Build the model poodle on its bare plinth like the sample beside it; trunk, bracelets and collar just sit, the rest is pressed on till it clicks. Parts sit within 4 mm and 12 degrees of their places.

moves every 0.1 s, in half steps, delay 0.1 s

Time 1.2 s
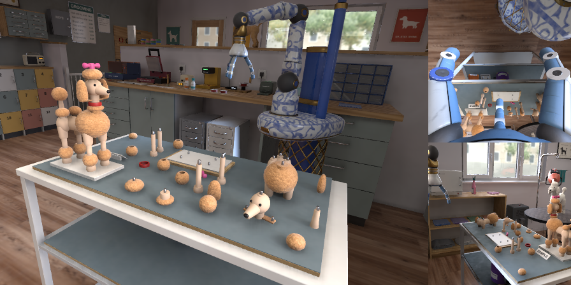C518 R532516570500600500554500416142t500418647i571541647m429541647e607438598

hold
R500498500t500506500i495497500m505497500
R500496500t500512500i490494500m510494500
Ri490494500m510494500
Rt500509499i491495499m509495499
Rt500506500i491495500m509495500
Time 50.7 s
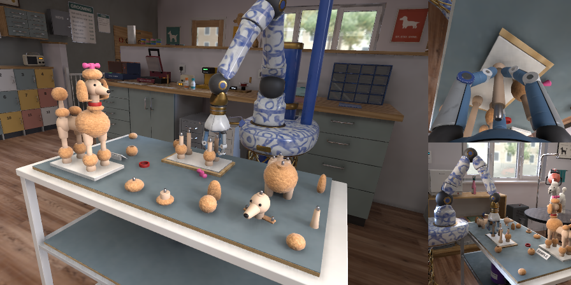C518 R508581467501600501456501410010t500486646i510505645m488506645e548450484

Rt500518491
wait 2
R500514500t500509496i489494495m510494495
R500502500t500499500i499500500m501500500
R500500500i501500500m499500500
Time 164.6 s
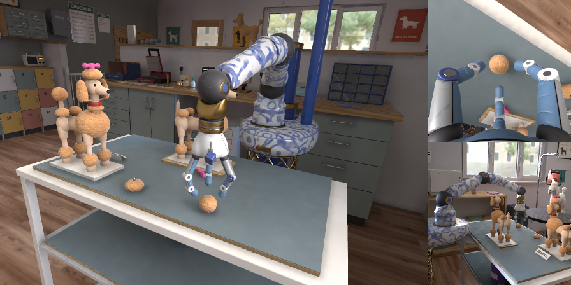C518 R503578388500600500413500549059t500463647i532519647m468518647e550490448

R500540500t500503500i498499500m503499500
R498530501t500505500i496497500m504498500
R500520500t500505500m504498500
Rt500505500i496497500m504498500
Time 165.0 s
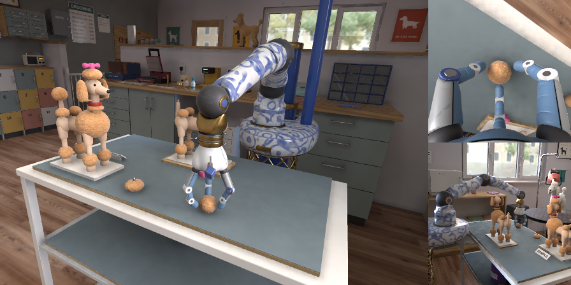C518 R503586388500600500413500549053t500466647i530517647m470517647e550493447

R500502500t500505500i496498500m504498500
Rt500505500i496498500m504498500
Rt500505500i496498500m504497500
Rt500505500i496498500m504497500
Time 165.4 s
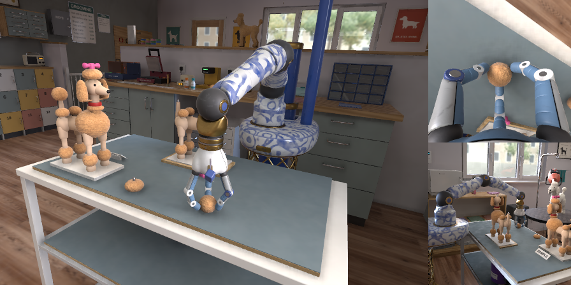C518 R503586388500600500413500549043t500472647i526515647m474515647e550493447

Rt500500499i496498500m500499500
R500496500t500503498i496498498m504497498
R501480502t500507497i492495496m509495496
R500458503i493496497
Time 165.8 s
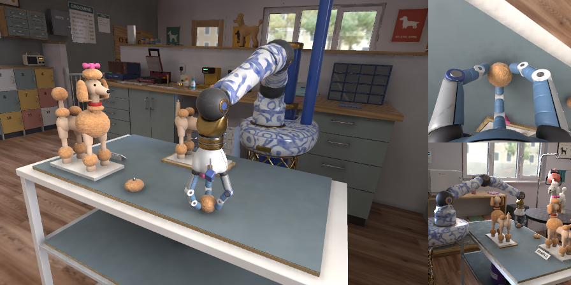C518 R503585388500600500413500549040t500473646i524514646m475514646e550492447

R496432515t500508498i492495497m510495497
R491414528t500508498i491495497m510494497e513446522
R485408545t500509497i489494496m511493496
R482414559
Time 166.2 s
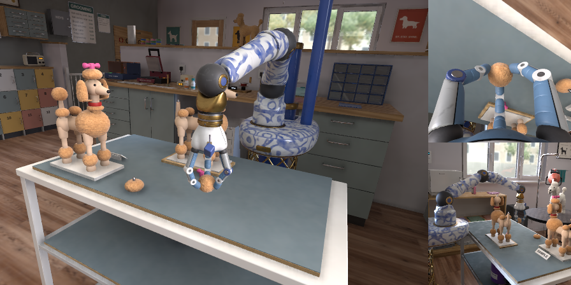C518 R501568393500600500413500549039t500474646i524513646m476515646e552481452

R476422570
R472428575
R472434578
R472438583
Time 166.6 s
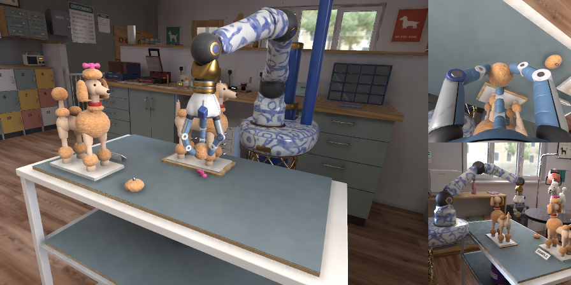C518 R496553408500600499413500549038t500474646i524513646m476514646e553467462

R470442587
R469446588
R469448588
R469450588
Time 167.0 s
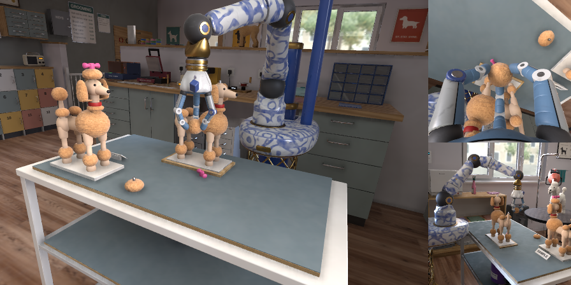C518 R489541426500600499413500549038t500474646i524513646m476514646e553456473

R468452591
R466454592
R468456593
R469460592
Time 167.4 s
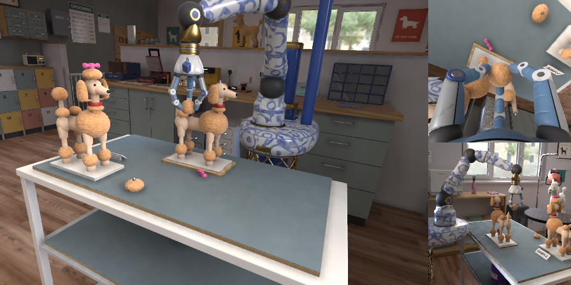C518 R482531446500600500413500549038t500474646i524513646m476514646e552449484

R468462593e496482539
R466462594
R468466593
R466472592t500507498i491495497m509493497
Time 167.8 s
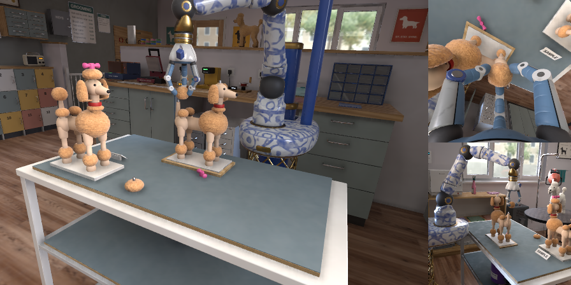C518 R475523465500600500413500549038t500474646i524513646m476514646e551445493

R473484577t500506498i492496497m508494497
R481496557i493497497m507494497
R489500530i492496497m508494497
R495500511
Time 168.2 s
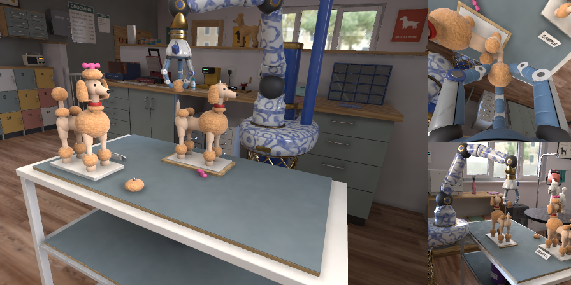C518 R471521478500600500413500549039t500474646i524514646m475514647e549444497

hold
hold
hold
R499516498
R500530497503500500500
